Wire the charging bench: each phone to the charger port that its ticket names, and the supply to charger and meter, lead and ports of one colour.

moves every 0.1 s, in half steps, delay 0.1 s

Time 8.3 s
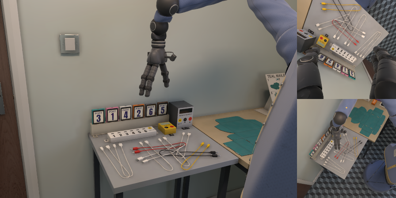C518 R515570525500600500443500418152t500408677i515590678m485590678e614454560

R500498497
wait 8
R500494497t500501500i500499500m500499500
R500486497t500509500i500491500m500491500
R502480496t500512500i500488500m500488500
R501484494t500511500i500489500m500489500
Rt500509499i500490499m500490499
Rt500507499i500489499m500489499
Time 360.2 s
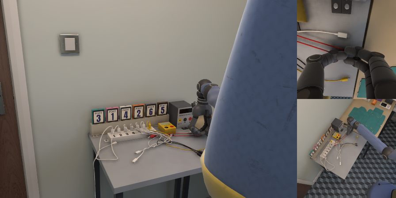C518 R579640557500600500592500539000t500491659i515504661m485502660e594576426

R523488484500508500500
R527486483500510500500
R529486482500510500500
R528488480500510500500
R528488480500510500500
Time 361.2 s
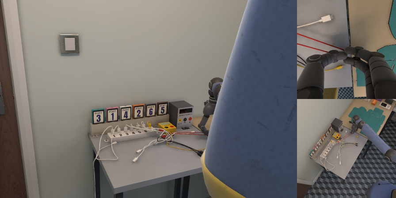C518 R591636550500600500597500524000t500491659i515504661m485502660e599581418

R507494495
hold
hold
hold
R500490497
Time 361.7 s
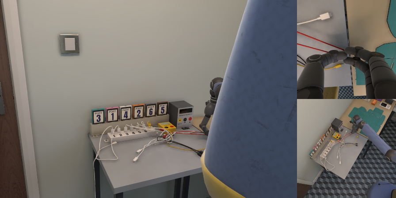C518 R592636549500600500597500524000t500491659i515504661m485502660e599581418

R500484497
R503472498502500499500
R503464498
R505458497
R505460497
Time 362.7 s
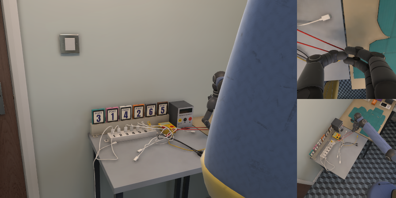C518 R595630549500600500597500524000t500491659i515504661m485501660e600581418

R516532498
R512522499
R508512497
R506504498
hold
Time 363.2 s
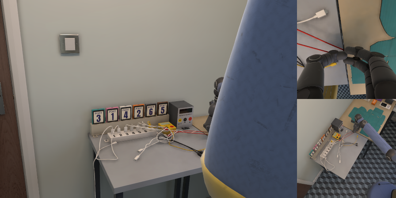C518 R597636549500600500597500524000t500491660i515504661m485501660e601581418

hold
R502496499500500500500
hold
hold
R500492500
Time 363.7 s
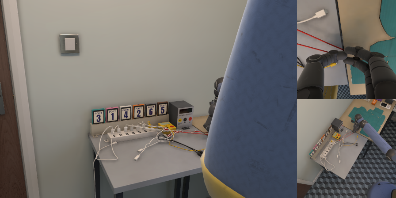C518 R598636549500600500597500523000t500491659i515504661m485501660e601581418

R501482504500498500500
R498470511500496500500
R496460518500494500500
R492448523500492500500
R490440527503490500500
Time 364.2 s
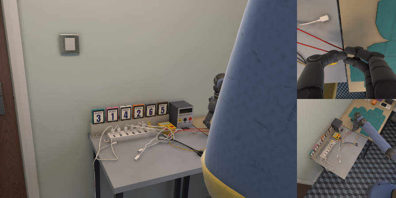C518 R596628553500600500596500527000t500491659i515504661m485501660e601579422

R487438526501490502500
R484440526500490500500e481476543
R481440526500490500500
R479442522500490500500
R482442523500490500500
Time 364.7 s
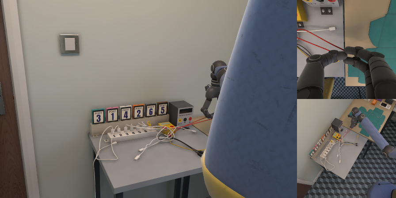C518 R592614560500600500594500535000t500491659i515504661m485501660e597574431

R488446521500492500500
R498452518501494502500
R506462513500496500500
R510474507500498500500
R512482504
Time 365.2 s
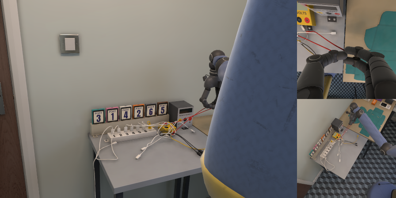C518 R592604565500600500592499540000t500491659i515504661m485501660e596570437

hold
hold
hold
hold
hold
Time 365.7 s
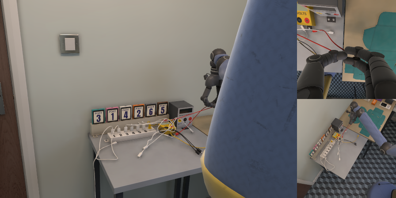C518 R593603565500600500592500540000t500491659i515504661m485501660e596570437

hold
hold
hold
hold
R506496498
R512496499
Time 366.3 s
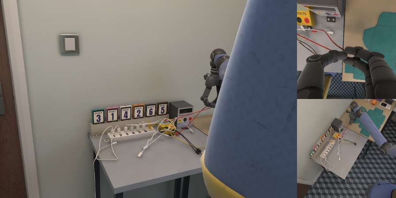C518 R593603565500600500592500540000t500491659i515504661m485501660e596570437

R518498502
R524502503
R530510504
R528520502
R524530500
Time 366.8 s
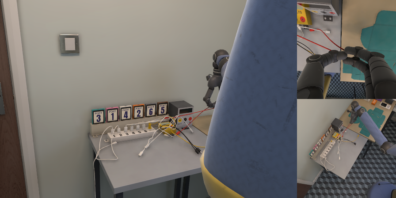C518 R598606566500600500592500540000t500491660i515504661m485500658e598570438

R518536497
R516538498
R515538497
R515534497
R510530497
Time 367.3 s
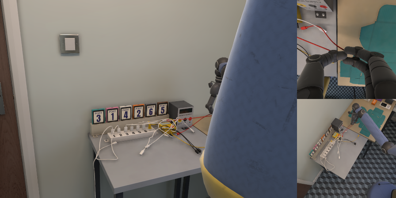C518 R602616566500600500592500540000t500491660i515503661m485500659e601571436

R505522497
R500512497
hold
R500498497
hold
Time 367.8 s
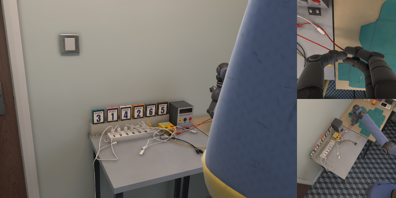C518 R603621567500600500592500540000t500491660i515504661m485500659e602571436

R500496497
hold
hold
hold
R502500496
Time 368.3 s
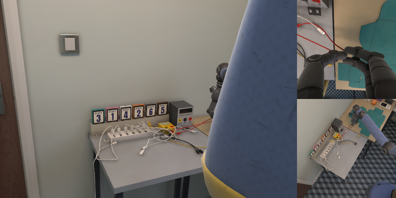C518 R603621567500600500592500540000t500491660i515504661m485500659e602571436

R507508495
R512518496
R517524496498502501500
R521532492500504503500
R524536493501506502500
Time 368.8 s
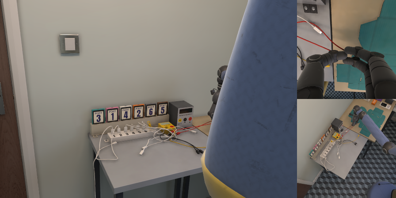C518 R605626566500600499592501539000t500491660i515504661m485500659e603572435

R528534487502508499500
R530528484502512499500
R535522477500516500500
R537516473500520500500
R539510472500524500500
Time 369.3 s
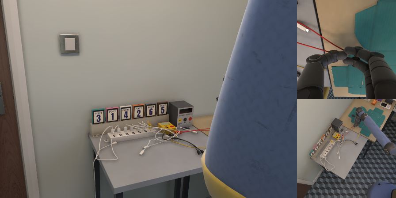C518 R614635562499600500596501527000t500491660i515504661m485500659e606575430

R540510469500524500500
R536508472500522497500
R531506475500520497500
R522504482500514500500
R515500490500510500500
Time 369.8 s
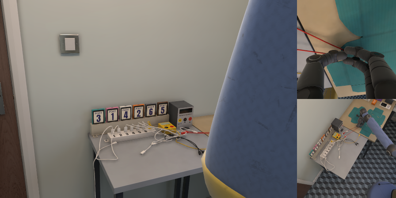C518 R623638556499600500600501509000t500491660i515504661m485500659e609578425

R507498493
hold
R500496497
hold
hold
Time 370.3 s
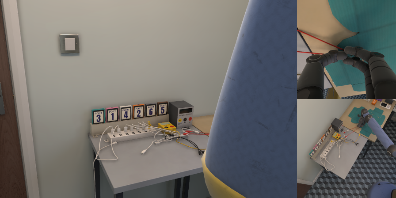C518 R624638555500600500600500506000t500491660i515504661m485500659e609578424

R496486498500498500500
R490472497500496500500
R482454498500494500500
R472440498500490500500
R464422498500488500500
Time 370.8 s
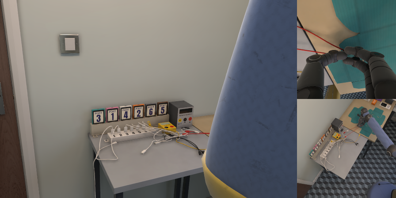C518 R620630555500600500599500511000t500491660i515504661m485500659e608578424

R460412499500488500500
R457408499498486501500e476486525
R454410498498486501500e471484528
R452414498498488501500
R444416498500490500500
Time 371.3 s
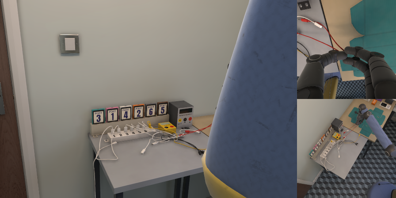C518 R609608555500600500597500523000t500491660i515504661m485500659e603576428

R438422495500490500500
R432426494498492501500
R440438496498494501500
R465464496500496500500
hold
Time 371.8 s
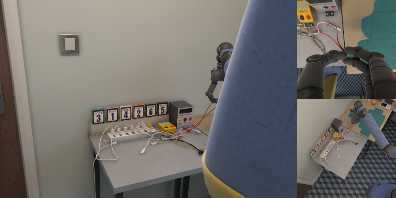C518 R595592555500600500596500529000t500491660i515504661m485500659e597574432

hold
hold
hold
R494490495504498502500
R487482492511498505500
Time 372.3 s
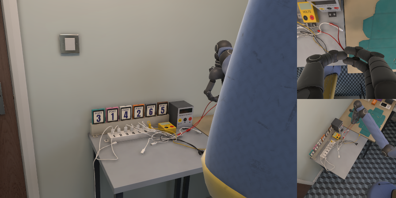C518 R594592555499600501596500530000t500491660i515504661m485500659e596574431

R475472486519496509500
R467462482525496511500
R459452477534494513500
R453446475536492513500
R449448473536494513500
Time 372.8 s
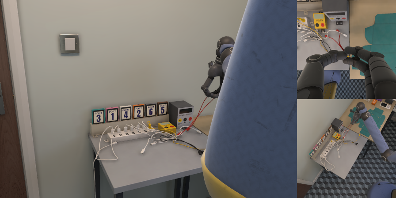C518 R586583552490597522594502534000t500491660i515504661m485500659e585580418

R444450473534494513500
R441456473531496512500
R434460473527496510500e434508442
R430466471523498508500e447508442
R430468471522498507500e459508446
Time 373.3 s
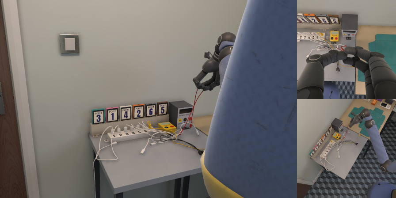C518 R570572546479586547592502538000t500491660i515504661m485500659e569583402

R437470474520498508500e468508452
R448474478517498507500e474504460
R461482483511498505500
R475488489507498503500
R488492494
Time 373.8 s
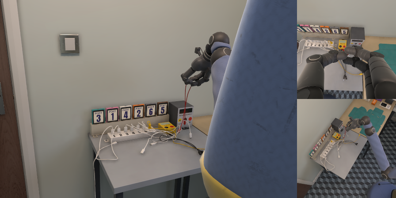C518 R556566541475578558592500540000t500491660i515504661m485500659e564585392

hold
R498496497501500502500
R499496496
hold
hold
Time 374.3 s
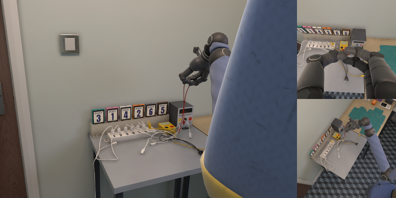C518 R555566541474577559592501540000t500491660i515504661m485500659e562585391

hold
hold
hold
R502496499
hold
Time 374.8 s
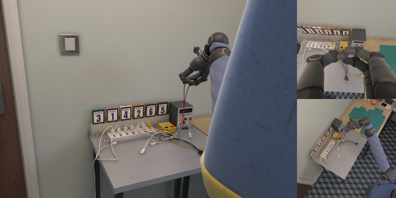C518 R555566541474577559592501540000t500491660i515504661m485500659e562585391

R500496497
hold
R499498496502500499500
R500496497
R499492498
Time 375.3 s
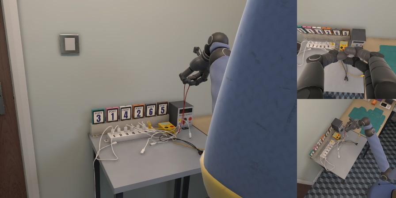C518 R555566541474576559592500540000t500491660i515504661m485500659e564585391

R496484501503500500500
R493480500504500502500
R491474501505500504500
R490470503507500503500
R491468504507500503500
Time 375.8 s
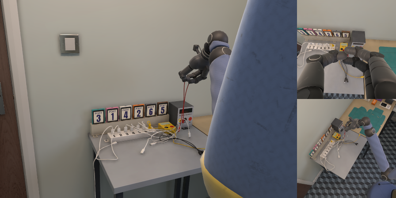C518 R553561542473574562592500540000t500491660i515504661m485500659e561584392

R491468504507500503500
R488468504507500503500
R491472501506500501500
R494476502506500501500
R496482501
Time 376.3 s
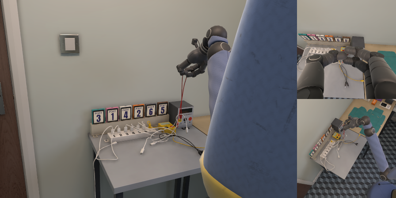C518 R551555544472571565592500540000t500491660i515504661m485500659e560583394

R497488500503500500500
hold
hold
hold
hold
